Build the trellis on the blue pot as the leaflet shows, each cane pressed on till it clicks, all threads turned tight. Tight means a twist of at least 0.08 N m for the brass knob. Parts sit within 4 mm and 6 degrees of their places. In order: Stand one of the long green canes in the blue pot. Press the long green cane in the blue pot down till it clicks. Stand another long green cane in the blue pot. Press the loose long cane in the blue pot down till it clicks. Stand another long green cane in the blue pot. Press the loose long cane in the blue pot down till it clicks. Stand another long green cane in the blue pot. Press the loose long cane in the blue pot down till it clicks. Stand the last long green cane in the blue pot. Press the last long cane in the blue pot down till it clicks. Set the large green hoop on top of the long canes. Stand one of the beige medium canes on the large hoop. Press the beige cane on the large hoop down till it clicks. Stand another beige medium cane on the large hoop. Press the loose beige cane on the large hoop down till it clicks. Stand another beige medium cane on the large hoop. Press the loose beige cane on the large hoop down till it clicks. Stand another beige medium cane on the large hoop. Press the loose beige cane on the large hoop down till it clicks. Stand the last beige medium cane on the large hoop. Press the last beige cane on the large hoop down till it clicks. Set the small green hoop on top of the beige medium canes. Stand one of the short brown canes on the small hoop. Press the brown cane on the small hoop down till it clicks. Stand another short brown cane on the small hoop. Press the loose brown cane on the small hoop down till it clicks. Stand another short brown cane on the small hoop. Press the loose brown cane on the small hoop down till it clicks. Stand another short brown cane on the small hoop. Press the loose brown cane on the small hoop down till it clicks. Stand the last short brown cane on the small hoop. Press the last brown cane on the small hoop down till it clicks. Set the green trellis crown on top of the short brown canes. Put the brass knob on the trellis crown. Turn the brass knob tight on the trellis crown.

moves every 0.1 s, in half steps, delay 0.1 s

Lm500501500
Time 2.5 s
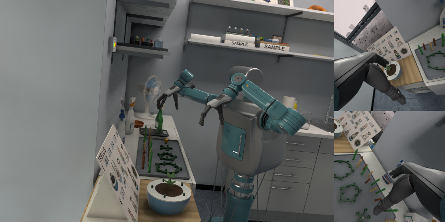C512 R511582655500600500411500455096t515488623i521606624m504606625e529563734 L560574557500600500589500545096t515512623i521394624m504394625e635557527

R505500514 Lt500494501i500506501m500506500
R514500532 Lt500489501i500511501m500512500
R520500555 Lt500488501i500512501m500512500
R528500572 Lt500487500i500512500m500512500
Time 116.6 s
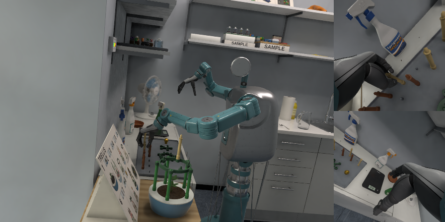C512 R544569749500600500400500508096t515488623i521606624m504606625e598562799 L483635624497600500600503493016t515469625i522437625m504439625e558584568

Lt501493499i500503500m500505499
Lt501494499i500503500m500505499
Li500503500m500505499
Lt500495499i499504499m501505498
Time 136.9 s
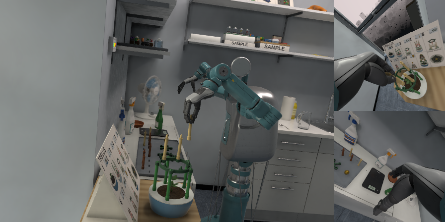C512 R544569749500600500400500508096t515488623i521606624m504606625e598562799 L532568511498600502577501564003t515462625i522444626m504445624e614556534

L512578462497494500500
L505570484
L502546496500500500500
L500520500
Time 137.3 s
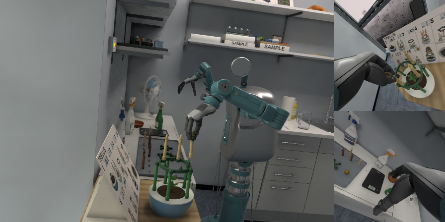C512 R544569749500600500400500508096t515488623i521606624m504606625e598562799 L534582506498600501575501566003t515462625i522444626m504445624e621555534

hold
hold
L503506500498500507500
L503512500497500510500
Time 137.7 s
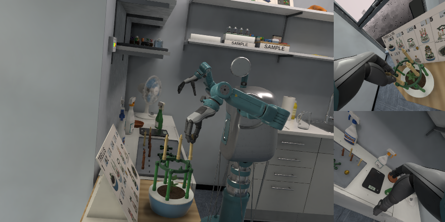C512 R543569749500600500400500508096t515488623i521606624m504606625e598562799 L534583506496600501575502566003t515462625i522444626m504445624e623555534

L503516500499500508500
L500516500
L498516501
L500516500
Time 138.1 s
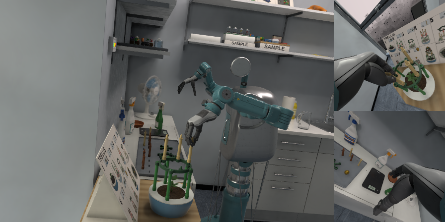C512 R544569749500600500400500508096t515488623i521606624m504606625e598562799 L534585506493600500575506566003t515462625i522444626m504445624e626555535

hold
hold
L500500500
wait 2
Lt499499500i500503499m500503499
L500498500t501500500i500501500m500501500
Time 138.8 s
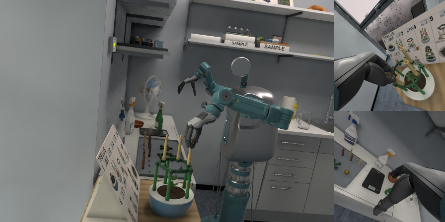C512 R544569749500600500400500508096t515488623i521606624m504606625e598562799 L534587506493600500575505566003t515462625i522444626m504445624e626555535

Lt500501500i500499500m500499500
L500496500t500501499i500497500m500498500
Li500497500m500497500
L500496500t500502500i500496500m500497500
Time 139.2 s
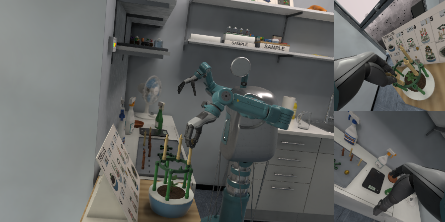C512 R544569749500600500400500508096t515488623i521606624m504606625e598562799 L534587506493600500575505566006t516464625i522443626m504444624e626555535

L500496500t500506500i500495500m500493500
L500494500499500498500t500505500i499496500m500495501
L499488498496500495500i499498500m500498501
L497484500496500491500t499501500
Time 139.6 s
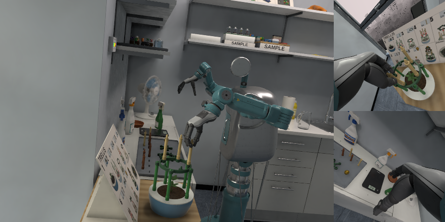C512 R544569749500600500400500508096t515488623i521606624m504606625e598562799 L534585506494600499575505566017t516469625i521437626m504437625e625555534

L497482500
L500484500
L500490500t500499500m500499501
hold
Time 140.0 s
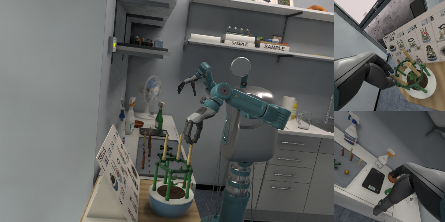C512 R544569749500600500400500508096t515488623i521606624m504606625e598562799 L534582505497600498575504566017t515470625i521437626m504438625e623555534

hold
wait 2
Lt500493500i500506500m500507500
hold
Lt500493499i500506499m500507499
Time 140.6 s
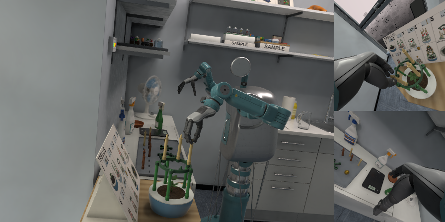C512 R544569749500600500400500508096t515488623i521606624m504606625e598562799 L534582505497600498575504566015t515468625i521438626m504438626e623555534

Lt500494499i500506499m500507499
Lt500495500i500505500m500506500
Lt500501500m501501500
Lt500497498i500501499m501501498
